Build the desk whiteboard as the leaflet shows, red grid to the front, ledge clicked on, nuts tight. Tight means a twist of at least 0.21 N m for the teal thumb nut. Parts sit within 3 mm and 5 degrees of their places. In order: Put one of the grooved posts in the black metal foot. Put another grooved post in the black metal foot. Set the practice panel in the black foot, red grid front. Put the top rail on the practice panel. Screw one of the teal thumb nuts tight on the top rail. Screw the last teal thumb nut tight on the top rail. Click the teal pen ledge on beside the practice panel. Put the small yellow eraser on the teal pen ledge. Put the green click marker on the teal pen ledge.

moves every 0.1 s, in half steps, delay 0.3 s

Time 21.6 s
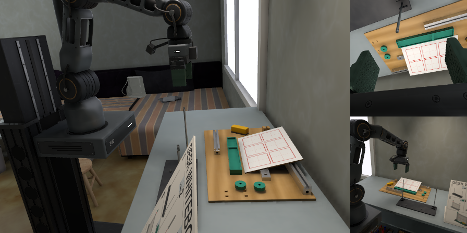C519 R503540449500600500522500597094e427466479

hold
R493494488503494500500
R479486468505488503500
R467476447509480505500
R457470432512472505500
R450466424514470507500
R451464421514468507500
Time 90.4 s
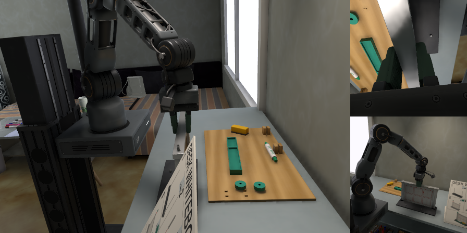C519 R499565410499600500400499508023e450470463

hold
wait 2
R500474500
R505448497500502500503
R528442489
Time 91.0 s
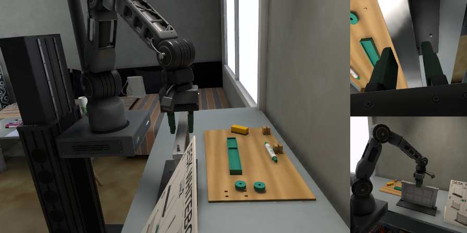C519 R499565410499600500400499508036e450470463

R555460479500504500500
R575502473500506500500
R581544474500508500500
R577570479500506500500
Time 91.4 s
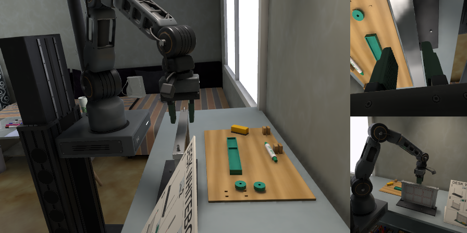C519 R501556409500600500400500509036e449469464

R571584485500506500500
R561592492499506498500
R553598494499506498500
R547600499
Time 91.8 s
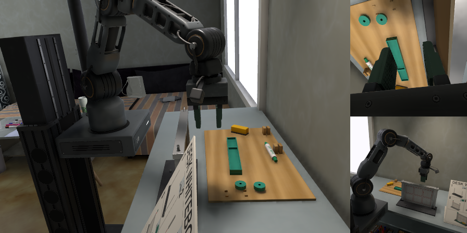C519 R518562403499600500401499513039e462477455

R539600501500504500500
R528584503
R518564503499502498500
R510534501
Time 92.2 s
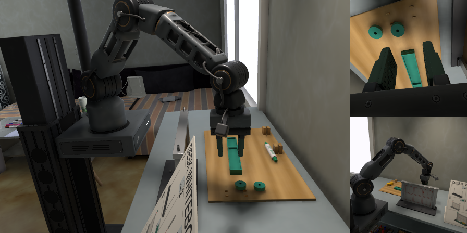C519 R530583402499600500401499517039e474489448

hold
R500500500
hold
R500502500
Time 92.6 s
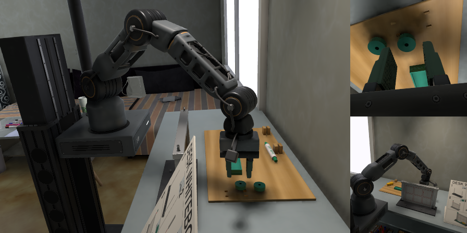C519 R535596402499600500402499519039e480497445

R503514505
R506528510
R504536507
R503536501
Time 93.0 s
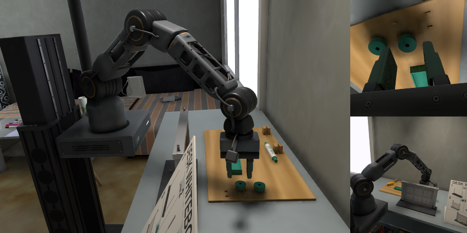C519 R535597402500600499402500519039e480497445

R500536500
R501532502
R500518500
R500506500
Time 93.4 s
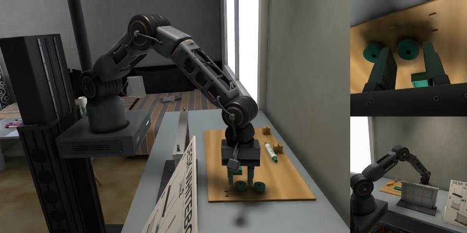C519 R536604404500600499402500519039e483501444

hold
R500500500500500500461
hold
hold
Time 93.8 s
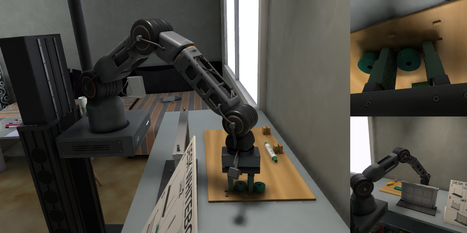C519 R536608404500600499402500519039e484504443

hold
hold
hold
R498500501
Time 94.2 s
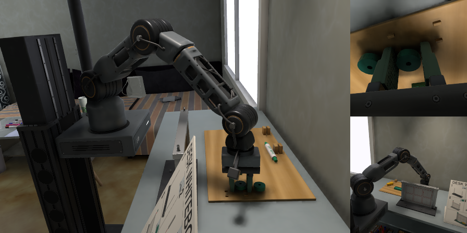C519 R536608404500600499402500519029e484504443

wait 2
R498474501
R497444499
R493420493500502500500
R486412483500506500500
R477410472500508500500
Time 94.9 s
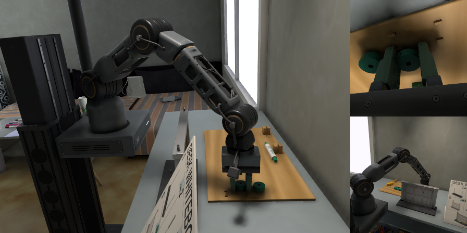C519 R536606404500600499402500519028e483503444

R469410463501510502500
R461412458501512502500
R455416455500514500500
R450418456500516500500
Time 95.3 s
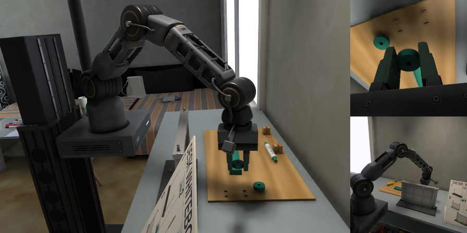C519 R533588400500600499403500523028e477493446

R446422456500516500500
R440426458500516500500
R434430460500516500500
R427438461501518502500
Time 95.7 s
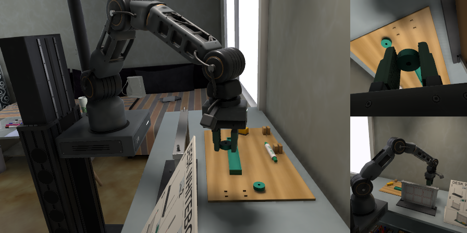C519 R524571392500600500405500531028e468486446

R425450465501518502500
R432468472500516500500
R445486481500514500500
R470496491
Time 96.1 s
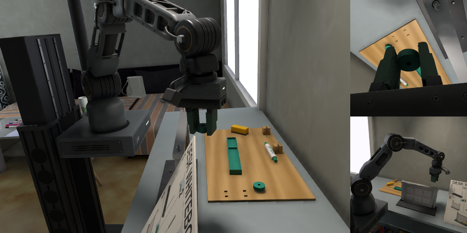C519 R509553382500600500411500545028e459480446

R491500497
hold
hold
R499522498
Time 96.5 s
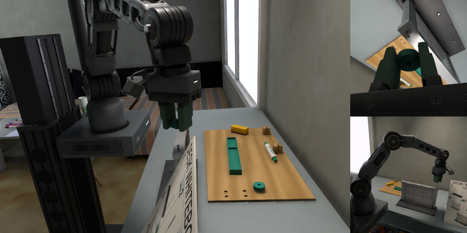C519 R497549377500600500415500553028e453478447

R497542495
R498542494
R499532498
R501522502
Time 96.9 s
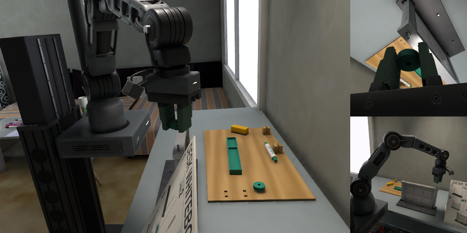C519 R497551377500600500415500553028e453478446

R500516500
R500514500
R500516500
hold
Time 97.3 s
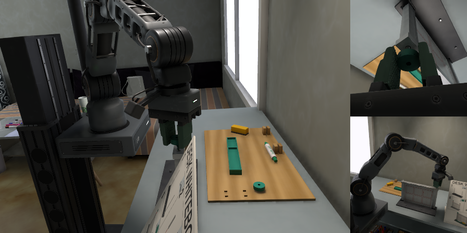C519 R496558376500600500415500553028e454480444

R500502500
hold
hold
R501502502500546500507
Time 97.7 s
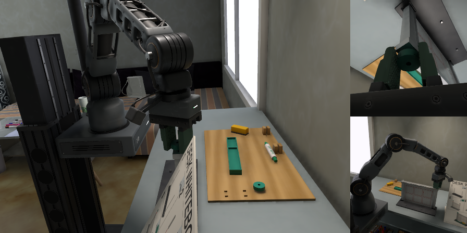C519 R496561376500600500415500553028e455480444

R501502502500590500500
R501502502500606500500
R501502502500608500500
R500502500500608500500
R500502500500608500500
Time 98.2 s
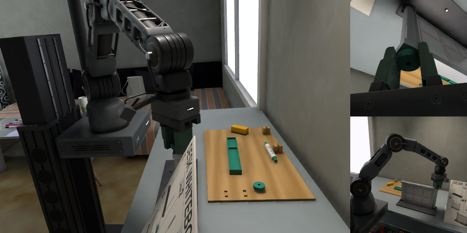C519 R496561376500600500445500583028e455480444

R500502500500606500500
R500502500500608500500
R500502500500608500500
R500502500500606500500
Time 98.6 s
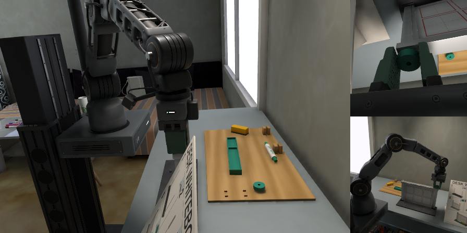C519 R496561376500600500523500597029e455480444

R500502500500606500500
R500502500500606500500
R500500500500608500500
R500500500500608500500
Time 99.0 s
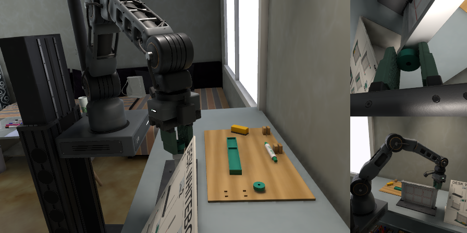C519 R496561376500600500586500552029e455480444

R500500500500608500500
R500500500500608500500
R500500500500608500500
R500500500500606500500
